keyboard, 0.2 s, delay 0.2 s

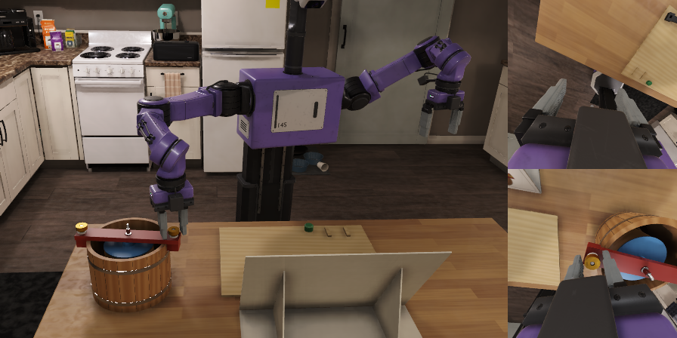R -179 637 1022, 0 100 0, -91 0 -41, 38. L 562 475 1355, 0 100 0, -94 0 -34, 94. Base. Camera 1695, 1 41 91, 100 -3 0

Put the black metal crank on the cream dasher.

R> a1 r16 s1 z4
